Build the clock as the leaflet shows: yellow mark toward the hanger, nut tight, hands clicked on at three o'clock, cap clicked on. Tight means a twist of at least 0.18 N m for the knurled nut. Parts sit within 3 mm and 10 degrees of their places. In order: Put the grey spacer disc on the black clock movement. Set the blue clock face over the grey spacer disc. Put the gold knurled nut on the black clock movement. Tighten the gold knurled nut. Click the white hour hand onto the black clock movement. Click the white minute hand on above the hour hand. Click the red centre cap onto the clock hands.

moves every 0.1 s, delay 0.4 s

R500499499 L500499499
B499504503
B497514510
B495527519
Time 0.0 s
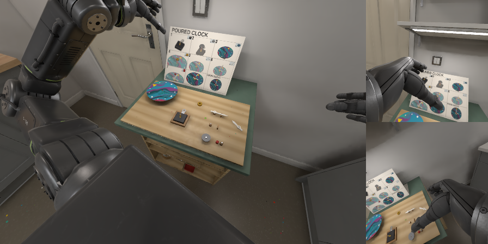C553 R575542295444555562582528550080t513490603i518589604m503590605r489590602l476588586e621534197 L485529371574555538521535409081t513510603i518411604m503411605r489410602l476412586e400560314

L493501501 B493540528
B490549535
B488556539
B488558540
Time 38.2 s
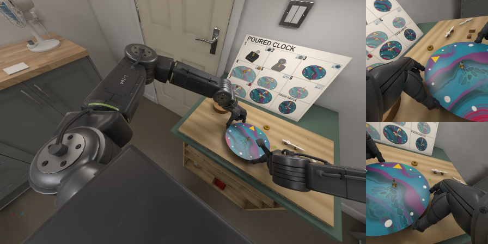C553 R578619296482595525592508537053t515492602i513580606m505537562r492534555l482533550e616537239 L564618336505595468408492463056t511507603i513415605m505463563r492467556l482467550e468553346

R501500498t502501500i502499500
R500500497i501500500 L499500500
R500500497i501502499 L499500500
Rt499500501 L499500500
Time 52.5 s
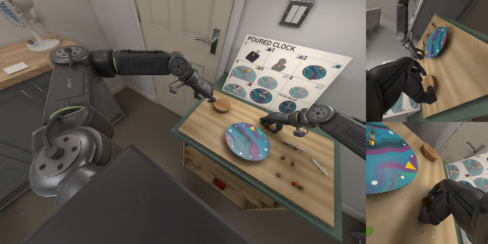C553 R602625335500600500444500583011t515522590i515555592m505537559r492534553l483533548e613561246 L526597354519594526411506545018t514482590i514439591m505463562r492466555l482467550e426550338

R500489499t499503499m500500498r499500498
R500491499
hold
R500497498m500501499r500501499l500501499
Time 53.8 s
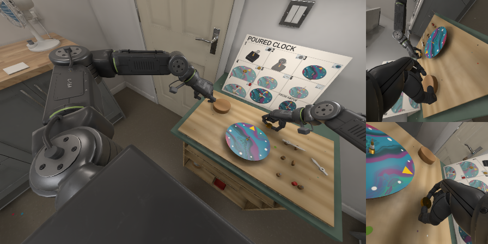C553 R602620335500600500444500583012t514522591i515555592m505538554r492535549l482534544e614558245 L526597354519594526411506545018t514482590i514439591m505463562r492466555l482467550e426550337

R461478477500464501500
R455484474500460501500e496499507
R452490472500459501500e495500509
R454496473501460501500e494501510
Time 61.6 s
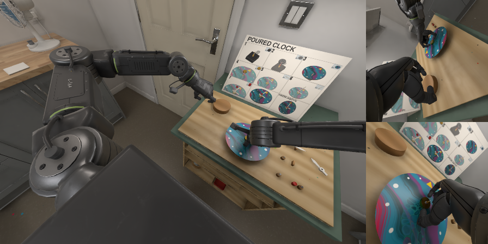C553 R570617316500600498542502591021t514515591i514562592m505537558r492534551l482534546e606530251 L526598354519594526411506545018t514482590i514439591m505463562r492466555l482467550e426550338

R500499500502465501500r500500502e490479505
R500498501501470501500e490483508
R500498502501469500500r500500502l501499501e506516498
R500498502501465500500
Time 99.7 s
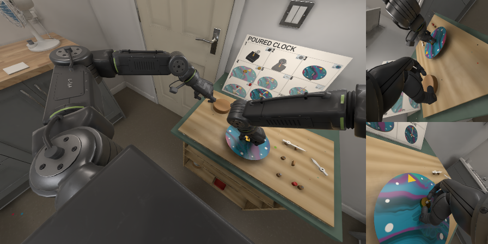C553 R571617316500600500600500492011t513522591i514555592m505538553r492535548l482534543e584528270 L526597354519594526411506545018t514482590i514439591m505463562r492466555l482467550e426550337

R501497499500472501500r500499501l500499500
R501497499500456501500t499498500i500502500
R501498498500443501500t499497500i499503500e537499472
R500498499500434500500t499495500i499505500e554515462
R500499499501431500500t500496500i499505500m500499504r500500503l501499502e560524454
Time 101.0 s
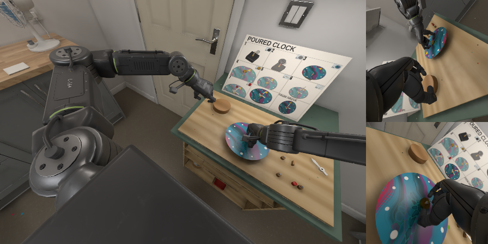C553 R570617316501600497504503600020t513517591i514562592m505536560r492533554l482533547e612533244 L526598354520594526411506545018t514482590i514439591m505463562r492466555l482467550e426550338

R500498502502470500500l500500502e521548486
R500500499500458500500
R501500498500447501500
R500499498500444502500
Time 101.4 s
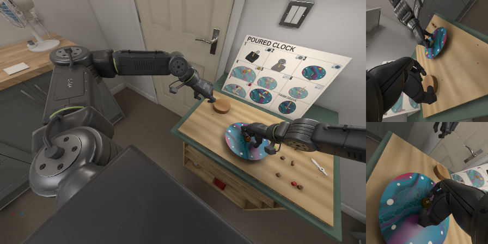C553 R571617317501600499450501587020t513517591i514562592m505536562r492533555l482533548e611529244 L526598354520594526411506545018t514482590i514439591m505463562r492466555l482467550e426550337

R498498498501449502500
R497499499501463502500
R498499499500477501500
R500500499500488500500
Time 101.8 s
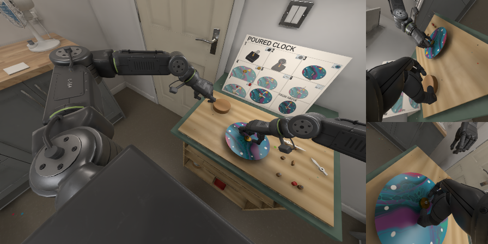C553 R570617317502600499417502555020t513517591i514562592m505536562r492533555l482533550e616550242 L526597354519594527411506545018t514482590i514439591m505463562r492466555l482467550e426550338

hold
hold
hold
R500501498
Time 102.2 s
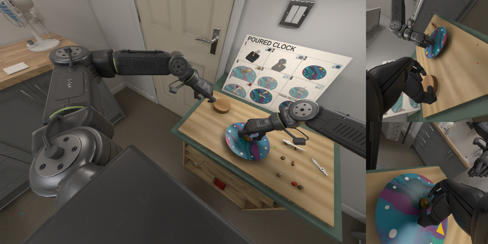C553 R570616317499600500401499515020t513517591i514562592m505536562r492533555l482533550e613556247 L526597354519594526411506545018t514482590i514439591m505463562r492466555l482467550e426550337

R499503498
R499504498
R500503498
hold
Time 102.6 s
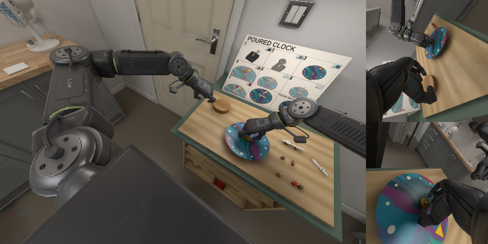C553 R570617317500600500401500514020t513517591i514562592m505536562r492533555l482533550e613556247 L526597354519594526411506545018t514482590i514439591m505463562r492466555l482467550e426550337

hold
Rt501503500i501497500
Rt501505500i501495500
Ri501495500
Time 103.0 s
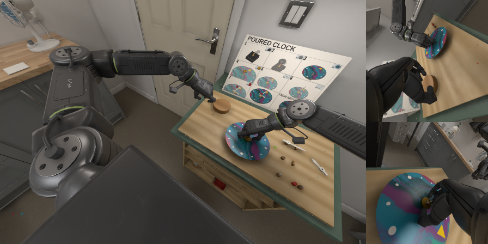C553 R570618317500600500401500514020t513517591i514562592m505536562r492533555l482533550e613556247 L526597354519594526411506545018t514482590i514439591m505463562r492466555l482467550e426550338

Ri500495500
Rt500502500i500495500
Rt500497500i500499500
Rt500504498i501494497m500500499r500500499l500500499
R500500499t501512495i503488493m500500497r500500498l501500498
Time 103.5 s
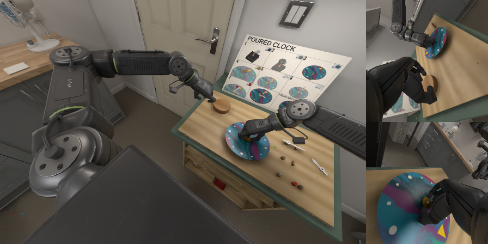C553 R570618317500600500401500514013t514521591i515557592m505536562r492533555l482533550e613556247 L526597354519594526411506545018t514482590i514439591m505463562r492466555l482467550e426550338

Rt502518492i504483490r500500497
R500500499500501500500t502514494i503485492m500500497l501501498
R500499499500503500500t501511496i503488494m500500497r500500498l501500498
R500499498500507500500t500508497i502490496r500500498
R500500498500512500500t499507497m500500497r500500498l500500498
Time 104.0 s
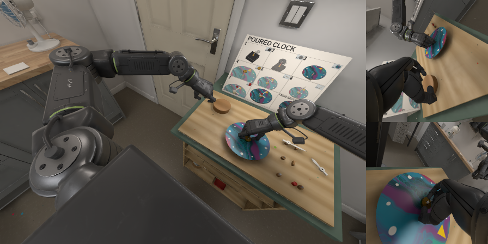C553 R570618317500600500401500514011t515522590i514555591m505536560r492533553l483533548e613556247 L526597354519594526411506545018t514482590i514439591m505463562r492466555l482467550e426550337

R500500498500517500500r500500498l500500498e506493489
R501500498500522500500m500500497r500500498
R501500499500525500500t501509497i501488495r500500498l500500498
R501500499500526500500t502511496i502487494m500501498
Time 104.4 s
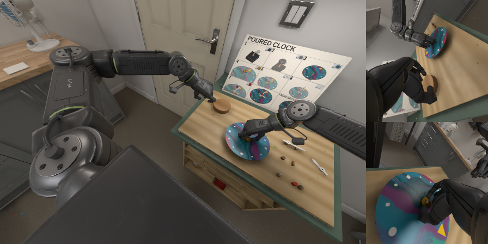C553 R570618317500600500402500521011t514522590i515555592m505536557r492533551l483533546e614556246 L526597354519594526411506545018t514482590i514439591m505463562r492466555l482467550e426550337

R501500499501526500500t502513495i502485493r499501499l500501499e505484489
R502500499501526500500t502515493i503483491
R502500499500526500500t503516492i504482490m500501499
R501500498500526500500t503517492i503481489r500501499l500501499e497471500
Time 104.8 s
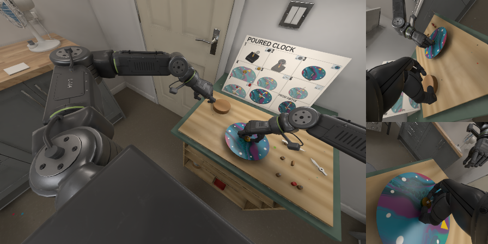C553 R570618317500600500411500547011t514522591i514555592m506536554r492533549l482533544e616553242 L526598354519594526411506545018t514482590i514439591m505463562r492466555l482467550e426550338

R500500498500526500500
R501500498500526500500r500501499e495476503
R501500498500526500500e499491499
R502500498500525500500
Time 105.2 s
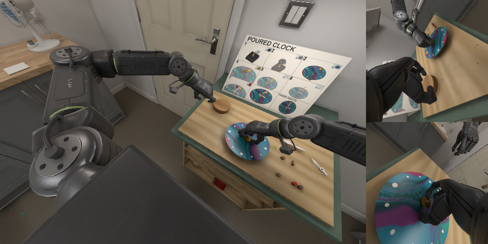C553 R570618317500600500433500574012t513522590i515555592m505538553r492534548l482534543e617545240 L526598354519594526411506545018t514482590i514439591m505463562r492466555l482467550e426550338

R502500499500521500500
R502500499500516500500
R500499498500495500500e500499500
Rt507517492r500501500
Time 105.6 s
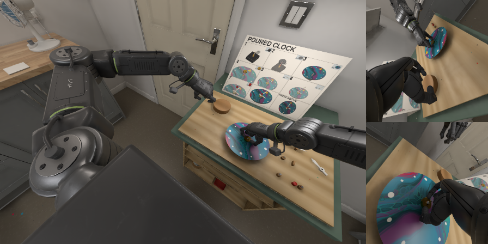C553 R570618316500600500454500589012t511523591i515556592m505538552r492535547l482535543e616539240 L526598354520594526411506545018t514482590i514439591m505463562r492466555l482467550e426550338

hold
hold
hold
Rt503510496i502489495
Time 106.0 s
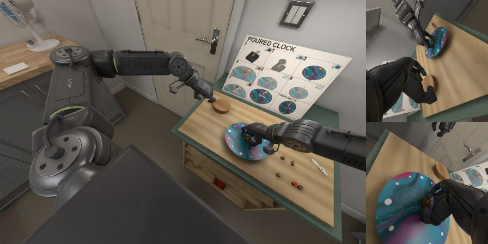C553 R570618316500600499457501591011t512522591i515555592m505538552r492535547l482535543e616539239 L526598354519594526411506545018t514482590i514439591m505463562r492466555l482467550e426550337

Rt500501500i500499500
Rt500499500i500501500
Rt500498500i500502500
R500500499t500497500i500502500
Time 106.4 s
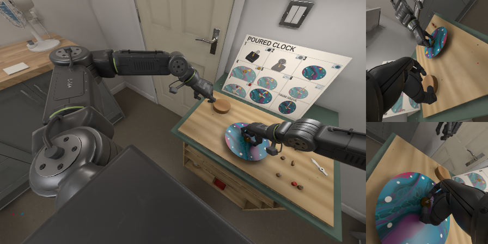C553 R570618316500600500456500590012t512522591i515555592m505538552r492536547l482535543e616539240 L526598354519594526411506545018t514482590i514439591m505463562r492466555l482467550e426550337

Rt500497500i500502499
Rt500495500i499506499m500499503r500500501l500499502
Rt501497500i499504500m500500505r500500503l500498505
Ri499503500m500500505r500499503l500499504
Rm500500505r500498505
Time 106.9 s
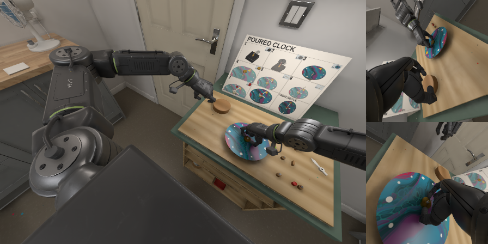C553 R570618316500600500456500590016t512519591i515558592m505538552r492536547l482535543e616539240 L526598354519594526411506545018t514482590i514439591m505463562r492466555l482467550e426550338

Rt501500500m500500504l500500501
Rm500499504r500500503l500500501
Rr500500502l500500501
Rr500500502l501500501
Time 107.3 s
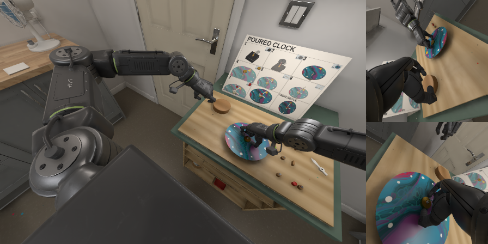C553 R570618316500600500456500590021t513516591i514563592m505538558r492535551l482533547e616539240 L526598354519594526411506545018t514482590i514439591m505463562r492466555l482467550e426550338

Rl501500502
hold
hold
R499500499500498500500
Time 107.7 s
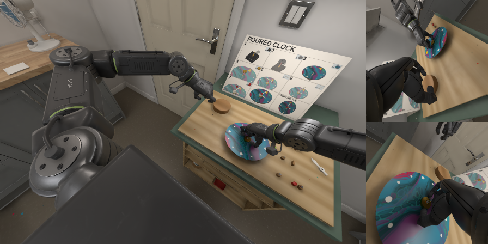C553 R570618316500600500456500590021t513516591i514563592m505537562r492534555l482533549e616539240 L526598354519594526411506545018t514482590i514439591m505463562r492466555l482467550e426550338

R499499499500495500500
R500498499500485500500
R500497499501474500500
R501497500501459500500
R500497500501448500500
R499497499501445501500
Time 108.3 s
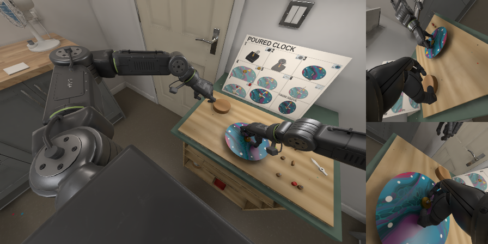C553 R570618316500600499450501587021t513516591i514563592m505537562r492534555l482533550e616540240 L526598354519594526411506545018t514482590i514439591m505463562r492466555l482467550e426550338

R498497499501450502500e489528523
R498498499500463502500
R498499499500477501500
R499499499500488500500
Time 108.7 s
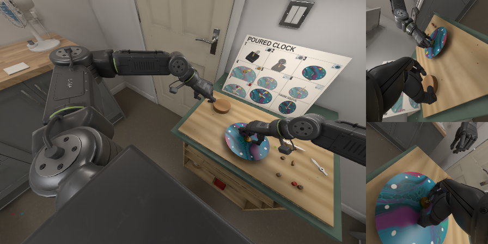C553 R570617317501600500413501549021t513516591i514563592m505537562r492534555l482533550e616552241 L526598354519594526411506545018t514482590i514439591m505463562r492466555l482467550e426550338

hold
hold
hold
R500501498
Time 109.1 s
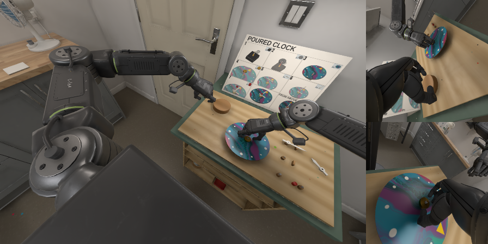C553 R570616317499600500401499516021t513516591i514563592m505537562r492534555l482533550e614556246 L526597354519594526411506545018t514482590i514439591m505463562r492466555l482467550e426550337

R500503498
R500504498
R500503498
hold
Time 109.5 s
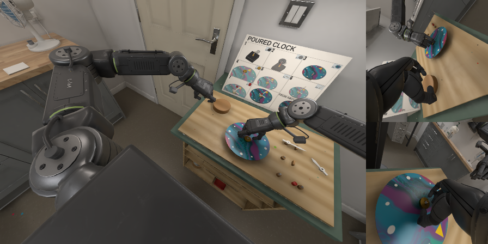C553 R570617317500600500401500515021t513516591i514563592m505537562r492534555l482533550e613556247 L526597354519594526411506545018t514482590i514439591m505463562r492466555l482467550e426550338

hold
hold
Rt501505500i501495500
hold
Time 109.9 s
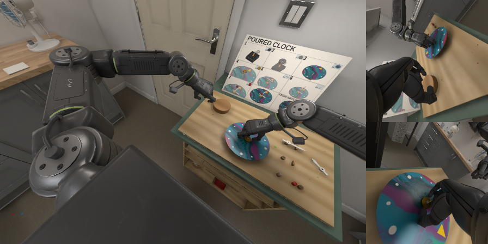C553 R570618316500600500401500515021t513516591i514563592m505537562r492534555l482533550e613557247 L526597354519594526411506545018t514482590i514439591m505463562r492466555l482467550e426550338

Ri501495500
Ri500495500
Ri500495500
Rt499500499i500497499
Rt500508496i502491495m500500498r500500498l500500499
R501500499t501515493i503486491m500500497l500500498
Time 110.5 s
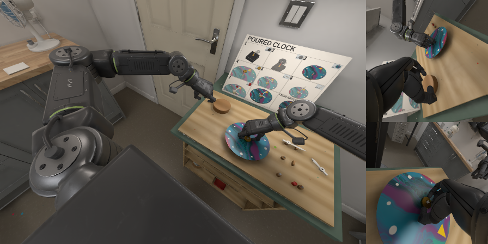C553 R570618316500600500401500515013t514521591i514557592m505537562r492534555l482533550e613557247 L526597354519594526411506545018t514482590i514439591m505463562r492466555l482467550e426550338

Rt502517493i503484491r500500497
R501499499500502500500t502516494i503484492m500500497l501500498
R500499499500505500500t501511496i502488495m500500497r500500498l501500498
R500500498500509500500r500500498
R500500498500515500500t501507497i501491496m500500497r500500498l500500498
R501500498501520500500t502508497i502490496r500500498l500500498
